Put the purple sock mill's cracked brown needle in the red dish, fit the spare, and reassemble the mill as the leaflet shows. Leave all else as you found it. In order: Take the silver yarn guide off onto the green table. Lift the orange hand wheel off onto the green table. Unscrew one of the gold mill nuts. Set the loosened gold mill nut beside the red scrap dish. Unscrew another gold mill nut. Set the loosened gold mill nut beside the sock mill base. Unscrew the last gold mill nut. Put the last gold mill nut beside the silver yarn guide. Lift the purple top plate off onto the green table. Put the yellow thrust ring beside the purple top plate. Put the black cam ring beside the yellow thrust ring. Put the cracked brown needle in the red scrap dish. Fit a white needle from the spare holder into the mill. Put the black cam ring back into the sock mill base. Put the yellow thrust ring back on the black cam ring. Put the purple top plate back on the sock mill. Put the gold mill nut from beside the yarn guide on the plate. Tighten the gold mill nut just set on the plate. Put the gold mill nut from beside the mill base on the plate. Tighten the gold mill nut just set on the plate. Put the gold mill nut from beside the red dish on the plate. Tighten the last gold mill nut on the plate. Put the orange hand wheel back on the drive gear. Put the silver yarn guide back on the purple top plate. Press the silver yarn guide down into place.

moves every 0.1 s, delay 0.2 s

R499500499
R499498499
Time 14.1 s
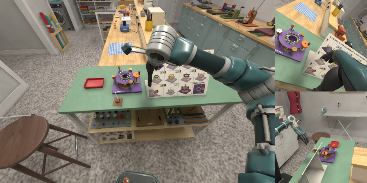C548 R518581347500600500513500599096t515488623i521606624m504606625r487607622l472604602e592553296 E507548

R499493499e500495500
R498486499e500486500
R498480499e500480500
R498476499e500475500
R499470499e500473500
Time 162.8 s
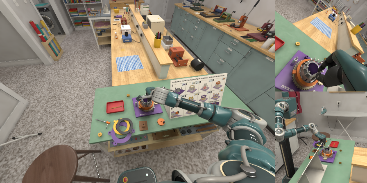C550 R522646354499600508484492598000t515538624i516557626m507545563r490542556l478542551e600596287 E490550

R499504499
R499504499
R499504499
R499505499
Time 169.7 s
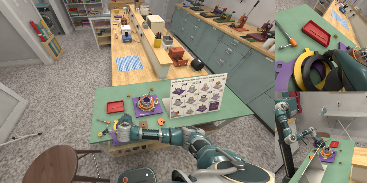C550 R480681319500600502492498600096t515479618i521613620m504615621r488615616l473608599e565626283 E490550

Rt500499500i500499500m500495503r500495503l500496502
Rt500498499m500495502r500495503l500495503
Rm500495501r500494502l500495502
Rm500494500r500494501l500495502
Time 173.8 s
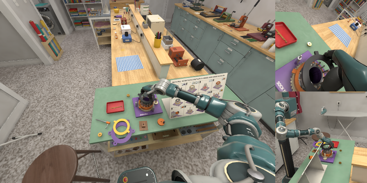C550 R520655363499600496451502587096t515484621i521609622m504607625r487604622l472602603e597593292 E490550

hold
R499500499
R498502499500500498500
R498503498
R498504498i500490503m502490501r501495501
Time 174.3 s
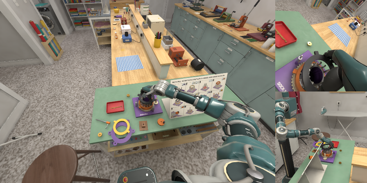C550 R520655363499600497452502588096t515484621i521609622m504607625r487604622l472602603e597593292 E490550

R499505499
R499506499
R499506499
R499505499
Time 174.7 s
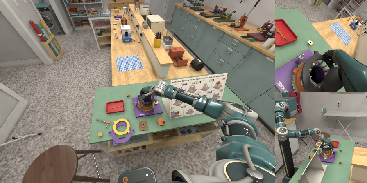C550 R519657363500600496452503588096t515484621i521609622m504607625r488604622l472602603e596594293 E490550

R499505499
R499505499
R499505498
R499505499
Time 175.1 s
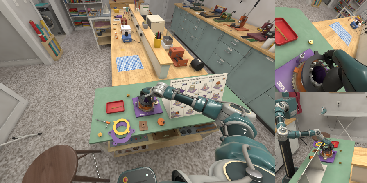C550 R519660363500600496452503587096t515484621i521609622m504607625r488604622l472602603e595595292 E490550

R500505499
R500505499
R500505499t498511502i498490503m500490502
R499506499
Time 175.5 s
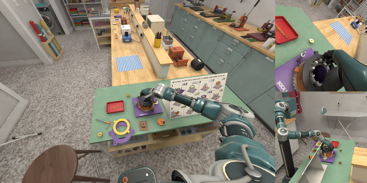C550 R519662363500600496452503588096t515484621i521609622m504607625r488604622l472602603e595596292 E490550

R499506499
R499505498
R499505499
R499505499
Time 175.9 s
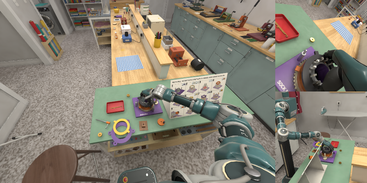C550 R520665363500600496452503588096t516484621i521609622m504607625r488604622l472602603e594597292 E490550

R499505499e499499502
R499505498
R499505499
R499506498
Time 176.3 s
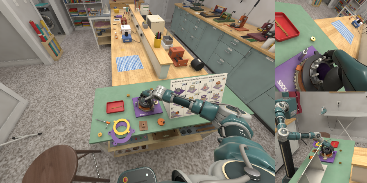C550 R519667363500600497452503587096t516484621i521609621m504607625r488604622l472602603e594597292 E490550

R500508498
R499507499
R499505499
R499499499
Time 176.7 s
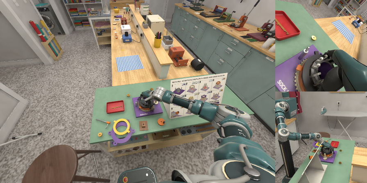C550 R519669363500600497452503587096t516484621i521610621m504607625r488604622l472602603e593598292 E490550

hold
hold
hold
hold
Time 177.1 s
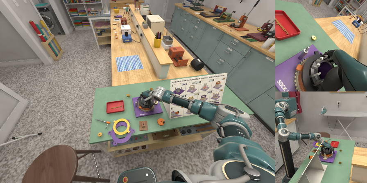C550 R519669363500600496452503587096t516484621i521609621m504607625r488604622l472602603e593598292 E490550

Rt497511502i500489503m502490501
Rt498507502i500493503m501493501r500497501
R499499498t500502501i500498501m500498501r500499500
R499498498t500499500i499501500m500501500r500501500
Rt500499499i499501499m500501499r500502500l500502499
R499495499t500499498i499501498m500502498r500502500l500503498
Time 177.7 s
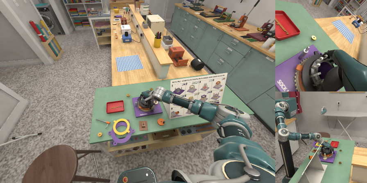C550 R519669363500600496452503587096t516482620i521611621m504608626r487605622l472602603e593598292 E490550

R499486499t500498498i500502498m500502498r500502499l500503498
R499476499t500495497i500507495m500509494r500509495l500507495
R499469499t499494497m500510493r500512492l500509494
R499466498t496496498i501504498m500508495
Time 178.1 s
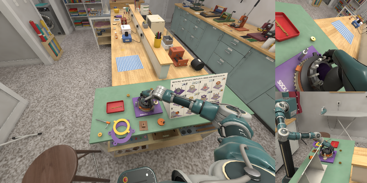C550 R519666363500600497452503588096t516480618i520613619m504611623r487607621l473604603e594597292 E490550

R497465496500502500500t500498499m500503498r500506496l500505496
R491468491501504500500l499505496
R479477480501506500500
R468486469501509500500
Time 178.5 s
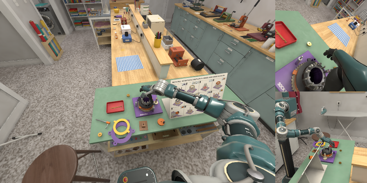C550 R519652362500600497453503588096t514475616i521618616m503620617r487619614l473612597e597593293 E490550

R458497458501511500500e481518505
R453505453501511500500
R451511452501511500500
R452516453501511500500
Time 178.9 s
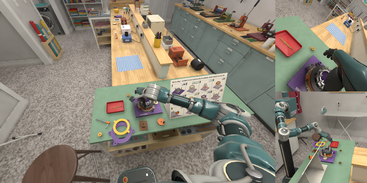C550 R506648349500600499465501594096t515475616i521618616m503620617r487620613l472616593e593596294 E490550

R453521454501511500500
R455526456501510500500e454535494
R458531459501510500500e454532490
R464534465502509499500e459527487
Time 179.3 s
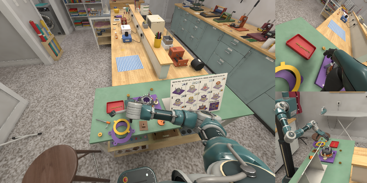C550 R487655331499600501480499598096t515475616i521618616m503620617r487620613l472616593e577611294 E490550

R476532475501506499500
R487525486501503500500
R496514495
hold
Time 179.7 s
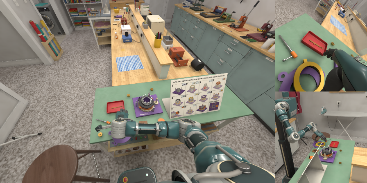C550 R475668320500600503491497600096t516475616i521618616m503620617r487620613l472616593e562622290 E490550

hold
hold
R499509499500501500500
R499518499
R500523498
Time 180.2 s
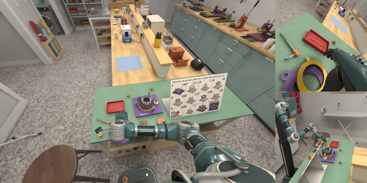C550 R474670319500600503491497600096t515475616i521618616m503620617r487620613l472616593e560623288 E490550

R500521499
R500519499500500500500
R499516499e498501499
R499509498
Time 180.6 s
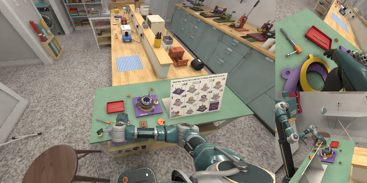C550 R474678319500600503492497600096t515475616i521618616m503620617r487620613l472616593e560625286 E490550

R499503499
hold
hold
Rt500502501i500498502m501496502r500498502l500497503
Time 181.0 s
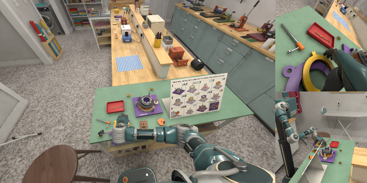C550 R474682319500600503492497600096t515475616i521618616m503620617r487620613l472616593e560625285 E490550

Rt500505503i500495503m501494504r500495503l500495504
Ri500495504r500495503
Ri500494503m500495503r500495503l500495503
Rt500502501i500494503m500494503r500496503l500495504
Rt500502501i500493504r500496503l500495504
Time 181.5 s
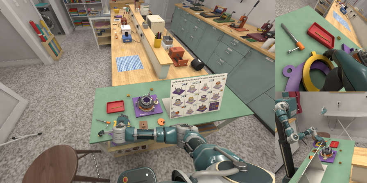C550 R474682319500600503492497600096t515479618i521614620m504614621r487615616l472611597e560626285 E490550

Rt500503501i500496503m500495503r500495503l500495504
Rt500498498i500501499m500495502r500494503l500495503
Rm500494502r500494502l500496502
Rm500493501r500495501
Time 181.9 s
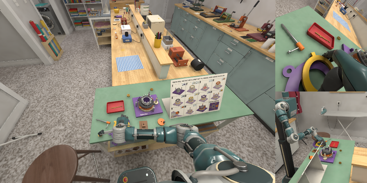C550 R474682319500600503492497600096t515480619i521611622m504610624r487611620l472605602e560625285 E490550

Rr500495500
Rt500499500r500495500l500501499
Rm500496501r500495500
Rr500495500l500502499
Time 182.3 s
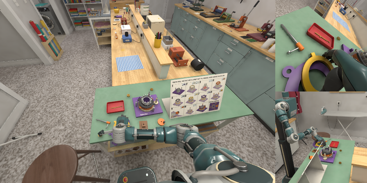C550 R474682319500600503492496600096t515478617i521611621m504607624r488603622l472601604e560625285 E490550

Rr500501500l500505497
Rt499504501i500499500m499500500r500505500
Rt499510504i499495502m500498501
Rt500516506i499492503m500496501
Rt500515505i499492503m500495501r500500501
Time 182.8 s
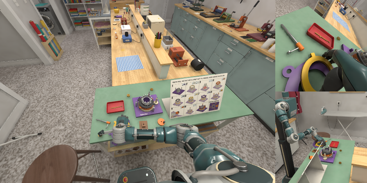C550 R474682319500600503492497600096t515479618i521611621m504608624r487603621l472606600e560625285 E490550

R500499499t500514504i500490504m500491502r500497501l500500501
R500497500t500514503i500488504m500490502
R499495500m500489502
R499493500t498513502l500498501
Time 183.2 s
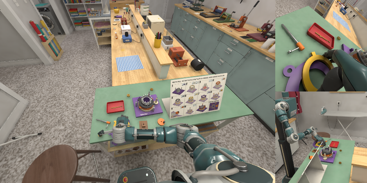C550 R474682319500600503492497600096t515485621i521610622m504609624r487606622l471607600e560625286 E490550

R499494499
hold
Rt496512502m501489501r501497501l500501499
R499499499
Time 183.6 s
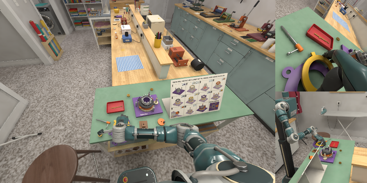C550 R474680319500600503492497600096t517485621i522610622m503609625r487605622l472605601e560625286 E490550

hold
R500493500500502500500
R502482502500504500500
R508468508500507500500
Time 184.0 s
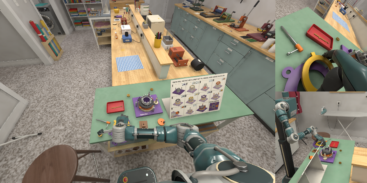C550 R474679319500600503492497600096t515485621i522610622m504608625r487605622l471606601e560625286 E490550

R517458516500511500500e506491512
R525455525499515500500e509487515
R530457530499516500500t497511502e511486514
R534461534500517500500e513486512
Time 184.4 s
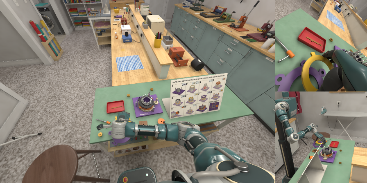C550 R479666324500600503504497600096t515485621i522610622m504608625r487605622l471606600e562622290 E490550

R537466536500517500500e515486511
R539471538500518501500e515486510
R540476539500518501500e515486508
R541481541500518500500e513487507
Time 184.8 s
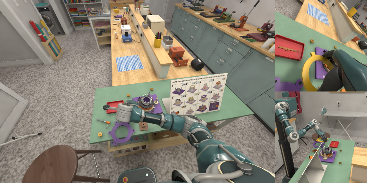C550 R491652336499600502525498597096t515485621i522610622m504608625r487605622l471606600e566618293 E490550

R542487542500519500500e512488507
R539497539500518500500e509491504
R534509533501517500500e506496501
R525518523501513500500
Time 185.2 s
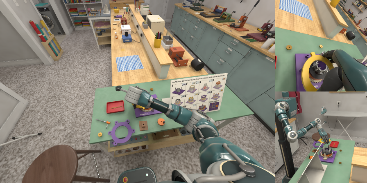C550 R508645352498600501549500587096t515485621i522610622m504608625r487605622l471606600e571612296 E490550

R514523513501508500500
R505519505t497510502i498487504m501489502
R500510500
hold
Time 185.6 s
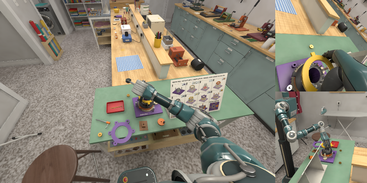C550 R519651363498600502564500577096t515485621i522610622m504608625r487605622l471606600e573612295 E490550

hold
hold
R500501499500501500500
R501502500
R500502500
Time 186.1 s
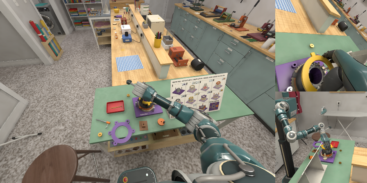C550 R519653363498600502564499577096t514484621i521609622m504608625r487605622l471606600e573613295 E490550

hold
Rt499510502
hold
hold
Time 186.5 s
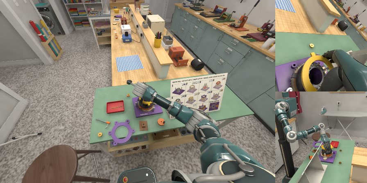C550 R520654364498600502565500576096t515484621i521609622m504608625r487605622l471606600e572613294 E490550

hold
R500501499500501500500
R500503499
R499504499
R499505499
R499505499
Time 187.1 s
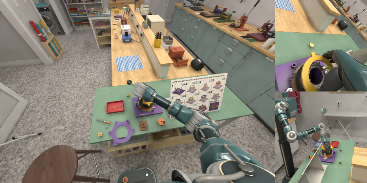C550 R520655364498600502566500575096t515484621i521609622m504608625r487604622l471606600e572613294 E490550

R499506498
R499505498
R499505499
R500505500
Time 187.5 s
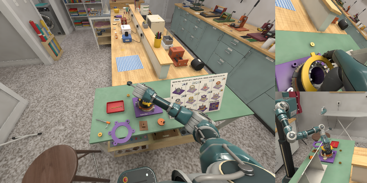C550 R520658364498600502566500575096t515484621i521609622m504608625r487604622l471606600e572614294 E490550

R500506499
R499505499
R499505499
R499505499
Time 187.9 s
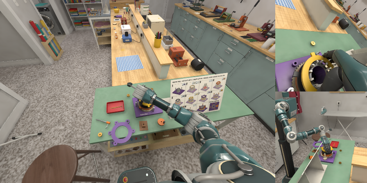C550 R520660364498600502566500575096t515484621i521609622m504608625r487604622l471606600e572615293 E490550

R499506498
R499505498
R499505498
R499505499
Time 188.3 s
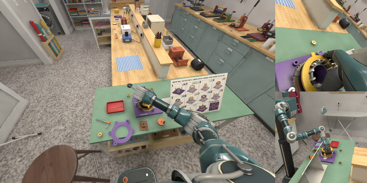C550 R520663364498600502566500575096t515484621i521609622m504608625r487604622l471606600e571615292 E490550

R499506499
R499506499r500496501
R499505499
R500505499e501499501
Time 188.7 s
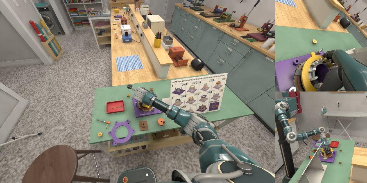C550 R520665364498600502566500575096t515484621i521609622m504608625r487604622l471606600e571616292 E490550

R500504499e502498501
hold
R499499499
hold
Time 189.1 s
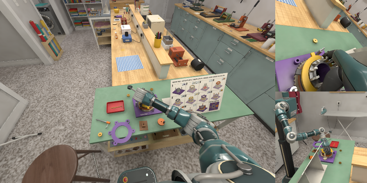C550 R520667364498600502566500575096t515484621i521609623m504607625r487604622l471606600e571616292 E490550

hold
hold
hold
hold
Rt498506501i500493502m500494501r501498500
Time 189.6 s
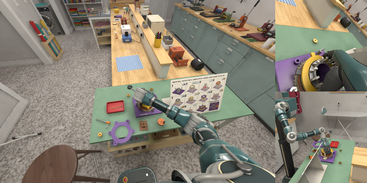C550 R520666364498600502566500575096t515484621i521609623m504607625r487604622l471606600e571616292 E490550

R500499498t500501500i500499500m500499500r500499500
R500498498t500499500i500501500m500501500r500501500l500501499
R500497499t500498499i500502499m500502499r500502500l500502499
R499491499t500498499i500502499m500502499r500503499l500503498
R499484499t500498498i500502498m500503498r500503499l500503498
R499477499t500494496i500507495m500510493r500512493l500507494
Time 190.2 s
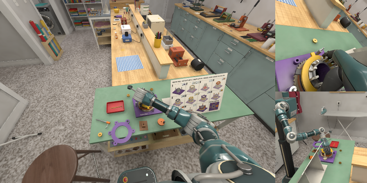C550 R520666364498600502566500575096t516481620i522611622m504609625r487605622l471607600e571616292 E490550

R500473499i500507495r500512493l500507495
R500474499t496496498r500510494
R499479499t499498499
R499488499
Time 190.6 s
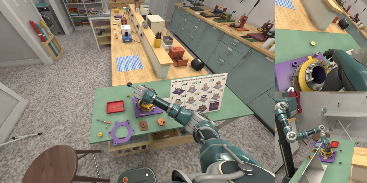C550 R520658364498600502566500575096t516476617i522617617m504617619r487615617l471614594e572614293 E490550

hold
hold
hold
Rt500501500i500499501
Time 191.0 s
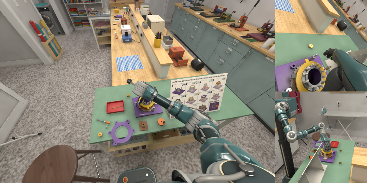C550 R520652364498600502566500575096t515475616i522619616m504620618r487620614l471616593e572613295 E490550

Rt500503502i500496503m501498501r500492502l501499501
Rt502507505i501492506m501494504r500459503l501480511
Rt501510506i502489507m502489506r502427478l505444508
Rt502510505i502490505m502489506r503434453l507428481
Rt499507503l505447457
Rl503479461
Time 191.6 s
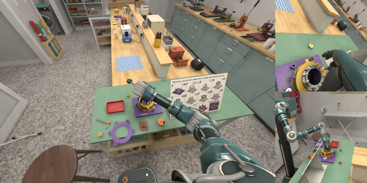C550 R520653364498600502566500575096t516482621i523610622m505612622r488559606l474576606e572613295 E490550

Rl501498480
Rr500500495l501501493
R499499499l501500497e497505496
R499499499501500500500r500500498e490515489
